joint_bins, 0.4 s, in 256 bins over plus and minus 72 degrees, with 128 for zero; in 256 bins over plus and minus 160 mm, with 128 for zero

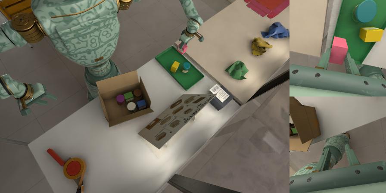R joints 91 84 -75 127 -108 105 12, 357 -317 1042, 1 26 -97, -1 -97 -26, 40. L joints 67 99 -82 102 -114 86 -10, 306 565 898, -8 -1 -100, 20 -98 0, 37. Torso joints 323. Base. Camera 811 -87 1765, -32 23 -92, 50 86 5

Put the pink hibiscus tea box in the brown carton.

128 128 128 128 128 128 128 92 132 126 143 146 121 150 155 83 128 128 128 128
